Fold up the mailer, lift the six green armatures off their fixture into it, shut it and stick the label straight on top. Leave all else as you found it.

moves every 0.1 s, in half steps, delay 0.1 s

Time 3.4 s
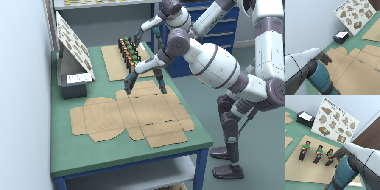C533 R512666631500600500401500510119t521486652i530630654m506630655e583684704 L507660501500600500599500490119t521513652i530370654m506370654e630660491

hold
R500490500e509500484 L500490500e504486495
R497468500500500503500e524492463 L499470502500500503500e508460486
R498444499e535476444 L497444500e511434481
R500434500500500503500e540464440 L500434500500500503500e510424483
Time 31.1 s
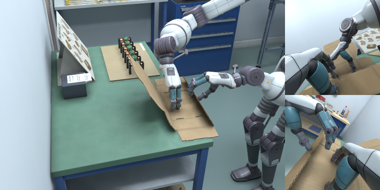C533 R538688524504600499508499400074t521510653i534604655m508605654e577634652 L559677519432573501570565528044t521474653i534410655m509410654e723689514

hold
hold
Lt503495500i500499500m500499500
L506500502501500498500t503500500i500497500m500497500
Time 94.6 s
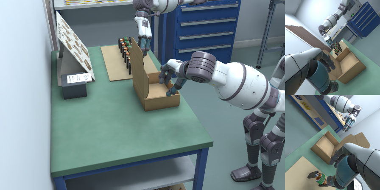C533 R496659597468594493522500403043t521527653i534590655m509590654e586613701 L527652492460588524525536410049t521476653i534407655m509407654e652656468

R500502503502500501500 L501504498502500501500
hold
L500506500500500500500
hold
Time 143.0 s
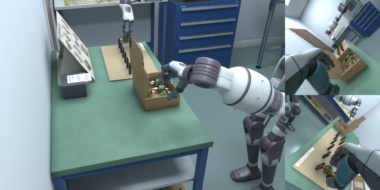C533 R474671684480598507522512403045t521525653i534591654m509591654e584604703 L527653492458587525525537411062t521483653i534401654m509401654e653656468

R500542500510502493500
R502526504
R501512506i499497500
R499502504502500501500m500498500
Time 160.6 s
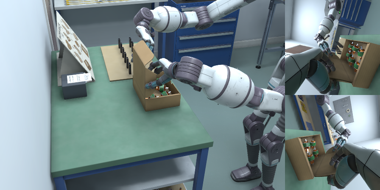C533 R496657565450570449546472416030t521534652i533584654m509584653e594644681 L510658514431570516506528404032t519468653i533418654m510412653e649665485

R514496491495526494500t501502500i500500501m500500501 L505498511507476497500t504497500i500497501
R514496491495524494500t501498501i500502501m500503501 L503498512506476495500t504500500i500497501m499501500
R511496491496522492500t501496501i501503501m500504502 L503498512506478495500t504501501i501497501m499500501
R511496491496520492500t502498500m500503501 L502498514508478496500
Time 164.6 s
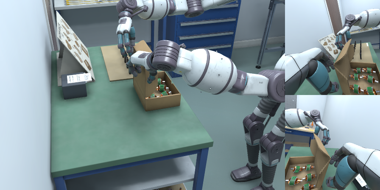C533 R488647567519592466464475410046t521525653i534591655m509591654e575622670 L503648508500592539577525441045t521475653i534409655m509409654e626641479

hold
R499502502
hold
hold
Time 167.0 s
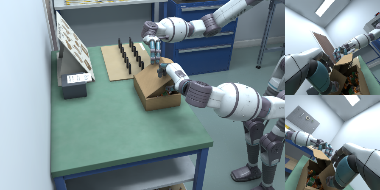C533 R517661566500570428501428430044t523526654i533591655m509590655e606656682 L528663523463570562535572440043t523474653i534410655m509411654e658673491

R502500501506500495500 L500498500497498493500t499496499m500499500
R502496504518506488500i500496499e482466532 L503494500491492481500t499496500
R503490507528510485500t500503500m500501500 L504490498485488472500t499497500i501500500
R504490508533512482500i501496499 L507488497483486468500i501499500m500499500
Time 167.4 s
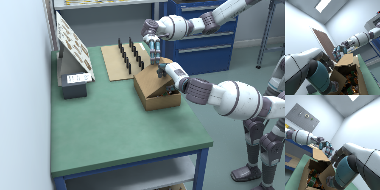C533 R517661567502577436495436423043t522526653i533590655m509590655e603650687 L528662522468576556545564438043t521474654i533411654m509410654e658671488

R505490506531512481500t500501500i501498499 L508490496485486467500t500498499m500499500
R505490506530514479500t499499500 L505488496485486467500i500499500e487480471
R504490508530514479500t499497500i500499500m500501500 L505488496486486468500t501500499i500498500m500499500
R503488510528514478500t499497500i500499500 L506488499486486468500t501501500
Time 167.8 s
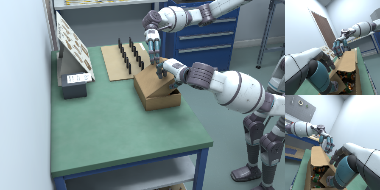C533 R519659569509588453479455413044t522527653i534591654m509591655e597640693 L530661521483587545563545437042t521472653i534409654m509409654e656667482

R501488508528516478500t499497500i500499500m500501500 L505486496487486466500t500503500m500499500
R504488505528516478500 L505488496487486466500t500503500
R503488502526518477500i500501500m500501500 L506488499490484466500m500499500
R502488504525518476500t500499500i499501500 L506488499492484467500
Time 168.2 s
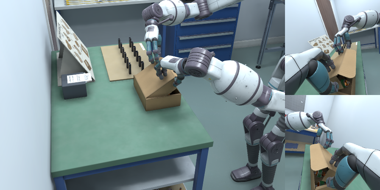C533 R520657571519593468464476410047t521524653i534591654m509592655e592632694 L532659520500593537578523441047t521475653i534408654m509408654e651662477

R504486505523518475500 L506486499495484466500
R502486504522516474500 L506486499495484466500t500501501
R502486504520516472500e472466485 L507486500496484465500
R500486503520516472500 L506486499497484466500
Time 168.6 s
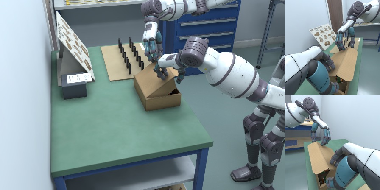C533 R521655572533592479451498413048t521524653i533592654m509593655e586625691 L534656520518592535587502450048t521476653i534408654m509408654e645657475

R502486504520518472500 L506486499499482467500
R505488504519520474500 L504488501498478469500
R509490501516526477500 L506492502497474473500
R511492498513530485500 L504492505495470479500
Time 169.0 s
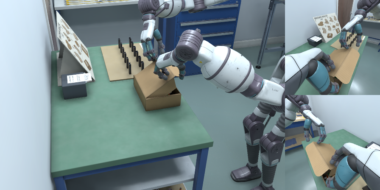C533 R522652573547587484440518422049t521524653i533592654m509593655e582621689 L536653520532587538591482464048t521477654i534408654m509407654e641653475

R519498484509532494500m500499500 L503498520495468489500
R525502462504534505500 L500500544495466504500
R527506455500530517500i501500500m500498500 L500506552491470516500
R522510469502522528500 L502508538485478524500
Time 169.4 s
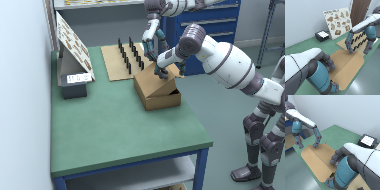C533 R526653567541588478424520438048t521524653i533592654m509592654e584621691 L535654527524588541597480486048t521476654i534408654m509407654e644657478

R515510486503516534500 L504508518482484529500
R512510494500512537500 L506510509482488532500
R510512497493508537500t500501500 L507514507485492534500t500499500m500501500
R508512499489502536500e536518539 L506512505489496536500
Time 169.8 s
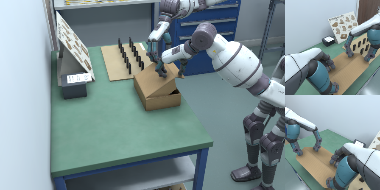C533 R527655565517595475416500446048t521524653i534592654m509591655e588624696 L535656529501595531600500496048t521477654i534408654m509408654e653663478

R504512501484498536500e538518540 L506514502493500537500
R504512501484492536500 L504514501496506536500
R504516501487486532500 L502516501495514534500
R504512498491480530500 L499512502494520533500t500498499
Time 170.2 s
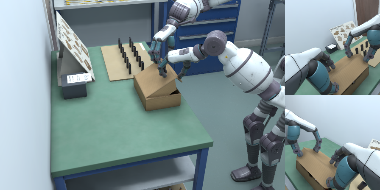C533 R528657565496594466421476443047t521524653i534592654m509591655e596627703 L536658530479594527597524492048t521477654i534408654m509408654e665669477

R501512496492476529500 L498514503493524530500
R499514494493474527500 L496516505493526527500t500497499
R499514494492472524500 L495516504493530527500
R499512494492470524500 L494516505494532525500t499497500
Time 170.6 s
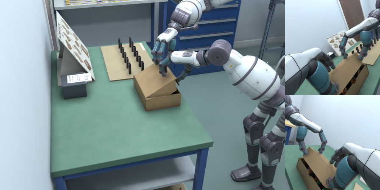C533 R527659563485590460438459432047t521524653i534592654m509591655e599627707 L535660531466590527588540474049t522477653i534408654m509408654e672669472

R499514494494470523500 L493518503495532524500t499496500
R499514494495468521500 L493516503494530523500
R501514496496470519500 L494516501493530520500t498496500
R501518496498472516500 L498522503494530515500
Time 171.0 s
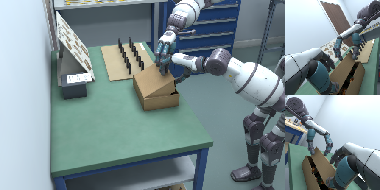C533 R527661562480586453461449423048t522524653i534592654m509591655e596619710 L534662532459586530573551455047t522475653i534408654m509408654e674664465

R507528497503478510500i499499500e467434498 L502528504493522507500
R512532501510490500500e479462495 L508534506492510497500i500501501
R516532502513500492500e495498494 L513532507493500490500t498497500
R514524501510504493500t498502500i500498500e501512496 L509524504495498489500t497496499
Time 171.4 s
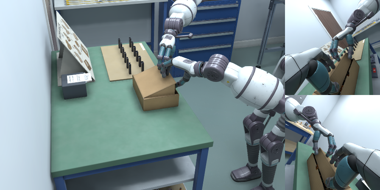C533 R530667562482588455468452418049t522523653i533593655m509591655e593612710 L536668533461588529569548446048t522476654i534407655m509408654e675662462

Re498506499
R500498500
Li500502499
hold
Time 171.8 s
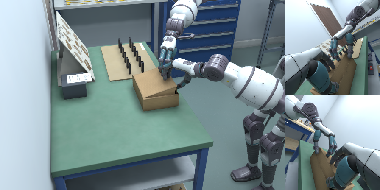C533 R530668563482589457467454418047t521525653i533591655m509591655e592613710 L537669533463589528570546446047t522475653i534408655m509408654e674663462

hold
Ri501499500
Lt498498500i500502500
R501500498
Lt497498500
Rt500500499 Li500502500
Rt501500500
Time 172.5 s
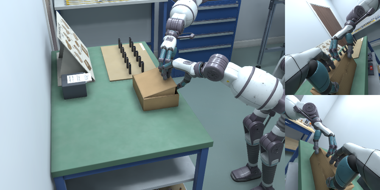C533 R531668562483589457467454418046t521525653i534591655m509591655e592613710 L537669533463589528570546446047t521475653i534408655m509408654e674663462

L500502500500500500500i500503499m500501500
R499502502501506488500i499499500 L500502500503494492500t497497499
R498502503502514477500t500501500 L501502498508486481500i500504499
R499500504505518469500 L501500498511482471500
R499500504508520469500m500499500 L502500497509480467500t500499500i499501500
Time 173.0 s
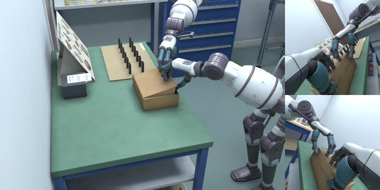C533 R531668563491591459455460420046t522525653i533591655m509591655e592614709 L538669533471591530579541454043t519473653i534410654m509409654e673664464

R499498504509520470500i500499500 L502500497505480466500t502501500i500501500
R502502504512520469500t500501500 L504502498502482467500t502501501i500500501
R503500502517518470500m500499500 L504502501499482467500m500502500
R504500501522516474500 L504502501497484466500m500503500
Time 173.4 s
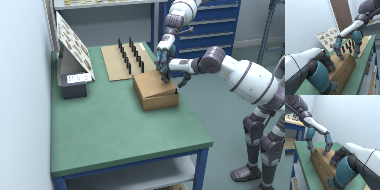C533 R532668564506594467438478425045t522526653i533590655m509591655e590614706 L539669533488595530591522466044t521474653i534411655m509408655e667662466

R504504501528514475500 L504506501493486465500t501500500
R506506499531512478500 L504508501489488465500t501501500i500499500
R506510495533508482500 L505512504482492467500
R506516495535504486500 L505518506478496469500
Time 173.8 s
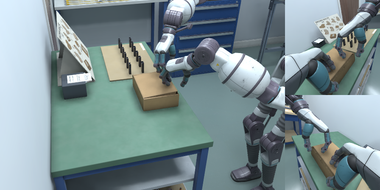C533 R534670565519597485430502428044t522526653i533590655m509590655e584612699 L541671533508597523596498474044t521474654i534410655m509410655e657658467

R505514496526500492500 L504514505484498478500
L500506503
R496480505509500501500 L497484493495504496500
R490452507512498504500m500501500e483464490 L494462484497508498500
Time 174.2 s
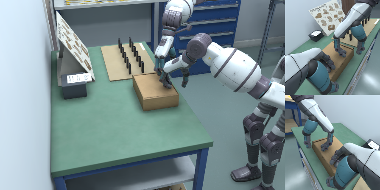C533 R534671565523597497430514430044t522526653i533590655m509590655e580611693 L542672533518597515596486474044t521475654i534410655m509411655e651656468

R484432508515496506500 L490442476497512498500m500499500
R484436508515496506500 L489444475497512498500
R490460507512498504500 L493464483
R495480504 L496482492498504499500
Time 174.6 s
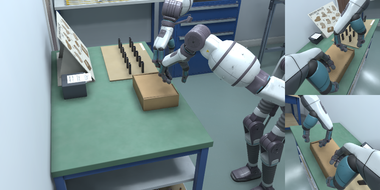C533 R531659567519598506431518430044t522526653i533590655m509591655e577603691 L540662528520597512594485468044t521475654i534410655m509410655e646649465

L500496500
hold
hold
Rt499499500i500501500m500499500
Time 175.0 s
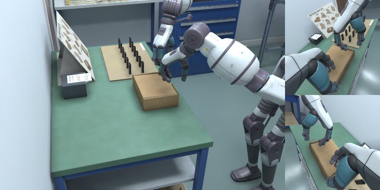C533 R531658568519598507431518430045t522526653i533590655m509591655e576602691 L540661528520597511593484467044t521475654i534410655m509410655e645649465

Rt500493501i499510502m499490495
Rt499479502i495521502m498474478
Rt500472501i491530500m499466455
Rt501473498i493524497m500479455
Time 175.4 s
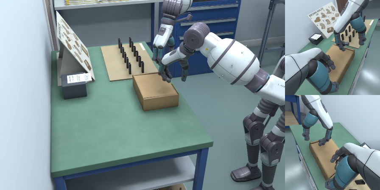C533 R531658568519598507431518430062t521506655i528613657m507563629e576602691 L540661528520597511593484467044t521475654i534410655m509410655e645649465

Rt500480497i493516496m501492466
Rt500489497
Rm500499492
hold
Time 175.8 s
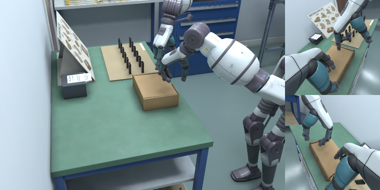C533 R531658568519598507431518430084t521487652i522627654m508555595e576602691 L540661528520597511593484467044t521475654i534410655m509410655e645649465

R497500500t500505501i500499500 Lt500498500i500501500m500501500
R476496500496508509500t500509501i500495501 L486500492500512503500
R447492499489516522500t500508501i500495501 L469498485501524506500i500502500
R425490498486522529500t500507500i500497499 L456498478501534508500t500497500i500502500m500501500
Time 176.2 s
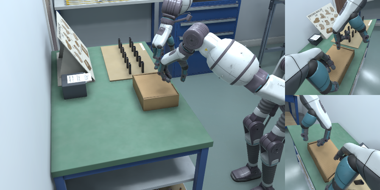C533 R526658567513599503427512433071t521495653i522618656m508554593e577603692 L537661527519598510591486460042t522473654i534411655m509411655e644647465

R416492496487522532500t500505500i500500498e506512505 L455500480502536511500t500494499i500504499m500503499
R413492494485524534500t500506500i500497498e504516498 L455500480502536511500t500498500i500502500m500502500
R411494493485524534500t500506500e505522494 L458498480500536510500t500497500i500502500m500502500
R404498493484524536500t500507500i500495500e502532487 L459496478500536510500t500501500i500500501m500500501
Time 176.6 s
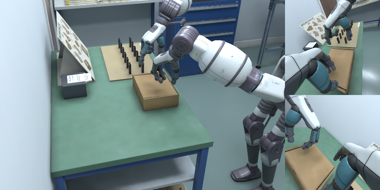C533 R509656566492599494417490446063t521502653i522615654m508554593e578606691 L528661523515599507579492439035t522469653i534414655m509413654e638643466

R397498492484522536500t500506500i500493500e501536478 L459498478500534510500t500499500i500502500m500503500
R390504492485522534500t500506500i500493500e499542470 L458500480500534510500t500497499i500502499m500502499
R385502491485522534500t500505500i500493500e498546459 L457498481500536510500t499500500i500502500m500501500
R383504492485522534500t500505500i500493500e496548450 L456496478500536510500t500498500i500502500m500503500
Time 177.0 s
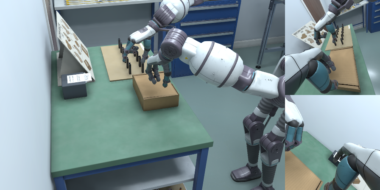C533 R486656564469594487414467461051t521509653i522607654m508554593e577613685 L519661518509600504562498421031t522467653i534416654m509415654e631638468

R384510490487522532500t500505500i500494500e498550442 L459500478501536508500t500496499i500503499
R383510487488520531500t500505500i500494500e495548432 L458498480500534510500t500501500i500501500m500501500
R387512490490518527500t500504500i500495500e494546427 L456496478500534510500t500498500i500503500m500502500
R421514493493512520500t500504500e497536446 L456502478500536510500i499500500
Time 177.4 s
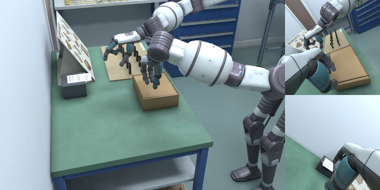C533 R462657563451586486418449475041t521515653i522599654m508554593e576621673 L511660514503600503541502409028t522466653i534418655m509418654e623631472

R464508496t500504500i500496500 L456500478500536510500t501488497i499505498m500506498
Rt500500501i499500500 L469494485500524507500t500500501i500501500m500502500
Rt500501500i500499500 Lt499500500i501499500
Ri500501500 Lt500493498i500503500m500504499
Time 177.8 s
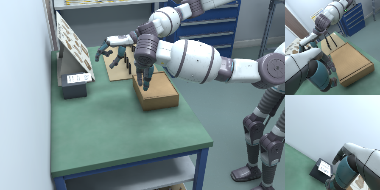C533 R457658562447583486420445478038t521517653i522597654m508554593e576624669 L504660511500600504524504403021t522462653i533421654m509421654e615624477

Lt500501501i500500501m500500501
Lt500498500i500500501m500501500
Lt500505502m500497501
hold
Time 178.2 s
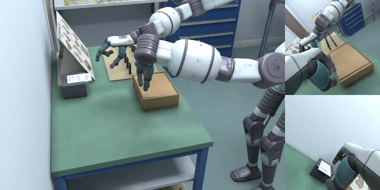C533 R458658562446583486420444478037t521519653i522598654m508554593e576624669 L505660511499600503525503403018t522460653i533421655m509422654e616624476

L500500503
hold
L500502500t500501500
hold
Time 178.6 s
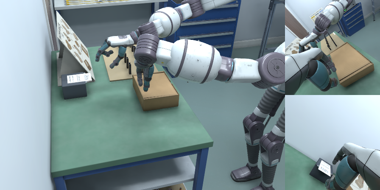C533 R458658562446583486420444478037t521519653i522598654m508554593e576624669 L505661511499600503525503403022t522463653i533421655m509421654e616624477

hold
hold
R496516499499500504500t500502500i500498500
R491530496499500509500
R489544495497500510500t500507500i500493500m501500497
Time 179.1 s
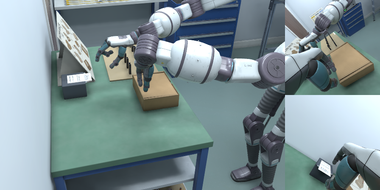C533 R457659562445582485421443478036t521519653i522597654m508554593e577626668 L505660511499600503525503403022t522463653i533421655m509421654e616624477

R485538494496502512500t500502500i500498500m501500500
R483536493496502509500t500504500i500497500m500500501
R481534492497500508500t500503500i500496500
R479532495499500509500e504520474
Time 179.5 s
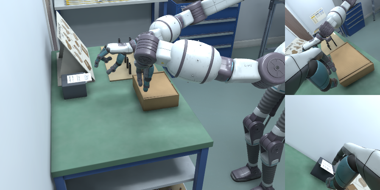C533 R454667561440578484424438480030t521524653i522593654m509554593e579633664 L505661511499600503525503403022t522463653i533421655m509421654e616624477

R477532494499500509500t500503500i500496500
R473528493498500506500t500504500i500496500
R470522491499500504500i500496500
R467514491t500504500i500496500
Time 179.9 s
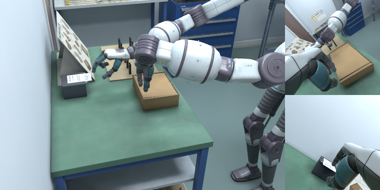C533 R448673559436575483427434480023t521528653i522588654m508554593e579636657 L505661511499600503525503403022t522463653i533421655m509421654e616625477

R467508491499500502500t500504500i501496500
R469502492t500504500
R471500492t500501500i500499500
R475498494t500506499i500494499m500500498
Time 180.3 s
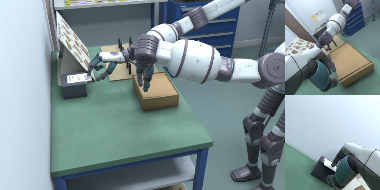C533 R442674557436575482428433481016t522532653i523583654m508554593e578635650 L505661511499600503525503403022t522463653i533421655m509421654e616624477

R479496495t500501500i500499500m501500500
R488498496t500505499i500496499m500500499
Rt500499501i500502501m500500501
Rt500502500i500498500
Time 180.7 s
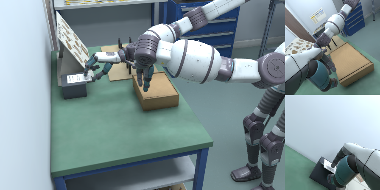C533 R438674556436574483428433481011t522536653i523580654m509554592e577634647 L505661511499600503525503403022t522463653i533421655m509421654e616624477

Rt500498501i500502501
Rt500502500i500499500
Rt499504500i500496500
Rt499505500
Rt500504500i501496500
Rt500504500i500496500
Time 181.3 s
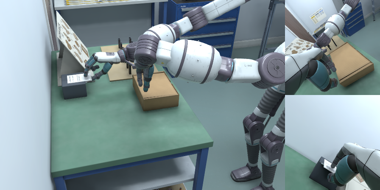C533 R438674556435574483428433481006t521539653i523577655m509554593e577634647 L505661511499600503525503403022t522463653i533421655m509421654e616625477

Rt500504500i500496500
Rt500504500i500496500
Rt500504500i500496500
Rt500505500i500501500
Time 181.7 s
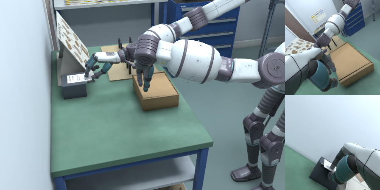C533 R438674556435574483428433481000t521543653i524573655m509554593e577634647 L505661511499600503525503403022t522463653i533421655m509421654e616624477

Rt500506500i500501500
Rt501504499i501496499
Rt501509496i502489497m500500497
Rt502514495i503483495m500499496
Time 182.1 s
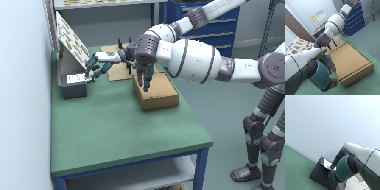C533 R439673557435574483428433481000t521546654i524573655m509554593e577634647 L505661511499600503525503403022t522463653i533421655m509421654e616624477

Rt501514495m500500496
R497500498t501508498i501490497m500500496
R492494497m500500496e491488499
R488482496t501507498i502489496m500500496e487480498
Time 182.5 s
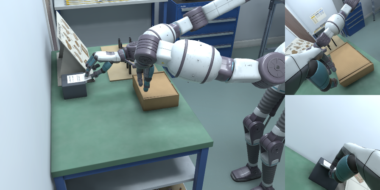C533 R438673556435574483428433481000t521549652i524571655m509554587e576634647 L505661511499600503525503403022t522463653i533421655m509421654e616625477

R484472496t501509497i502488496m500500496e486476495
R479466495t501509497i502489496m500500497e486474492
R482466494t501509497i501489496m500501497e486474492
R482460494t502510497i502489496
